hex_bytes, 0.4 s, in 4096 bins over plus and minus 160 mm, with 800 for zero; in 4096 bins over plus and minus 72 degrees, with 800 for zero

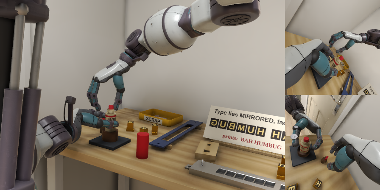R -117 267 1093, 0 100 0, -98 0 -19, 42, tips 21 27 154, 34 89 155, 9 89 155. L -98 289 968, 82 17 54, 55 -1 -84, 47, tips 21 -24 153, 30 -92 155, 6 -91 154. Base. Camera 366, 1 20 98, 100 -5 0

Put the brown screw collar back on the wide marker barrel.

8878608FB800800800A9780180F8007FC7F07FE8007EE7FF8008008008008008009B3800800800800800800800800800800800800
